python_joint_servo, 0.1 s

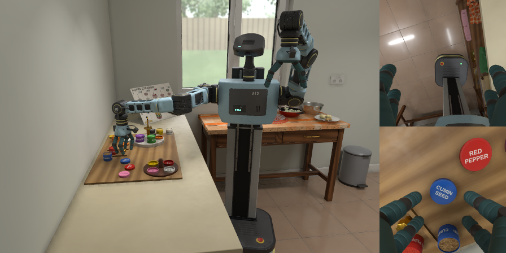R joints 91 10 95 84 89 84 99, 344 -617 81, 0 0 -100, 97 -23 0, 51, tips 18 -34 131, 19 34 131, -19 34 131, -19 -34 131. L joints 146 2 -139 41 -25 111 -64, 498 114 454, 0 0 -100, 0 -100 0, 112, tips 19 66 131, 19 -66 131, -19 -66 131, -19 66 131. Torso joints 642. Base. Camera 1562 -68 605, -94 -16 -30, -17 99 0
right.servo_j([1.584, 0.176, 1.666, 1.468, 1.551, 1.473, 1.727])
right.gripper.move(0.051)
right.move_thumb(0.018, -0.034, 0.131)
right.move_index(0.019, 0.034, 0.131)
right.move_middle(-0.019, 0.034, 0.131)
right.move_ring(-0.019, -0.034, 0.131)
left.servo_j([2.541, 0.033, -2.418, 0.721, -0.436, 1.929, -1.115])
left.gripper.move(0.112)
left.move_thumb(0.019, 0.066, 0.131)
left.move_index(0.019, -0.066, 0.131)
left.move_middle(-0.019, -0.066, 0.131)
left.move_ring(-0.019, 0.066, 0.131)
torso.move(0.642)
base.move(0.000, 0.000, 0.000)

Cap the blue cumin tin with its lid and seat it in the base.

right.servo_j([1.573, 0.179, 1.679, 1.463, 1.561, 1.461, 1.731])
right.move_thumb(0.018, -0.033, 0.131)
left.servo_j([2.540, 0.032, -2.418, 0.719, -0.436, 1.930, -1.115])
